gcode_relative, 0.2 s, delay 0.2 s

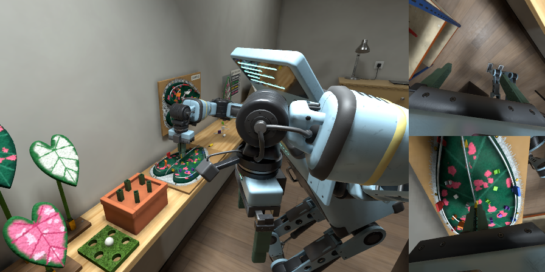R 571 -175 894, 0 0 -100, -88 48 0, 4. L 407 439 1081, 0 0 -100, 0 -100 0, 110. Base. Camera 502 732 1390, -4 -91 -41, -100 4 0

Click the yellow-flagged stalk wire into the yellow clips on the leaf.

T1 G91 G1 X0.4 Y0.0 Z-1.2 A0.0 B0.0 C0.0 S0.0
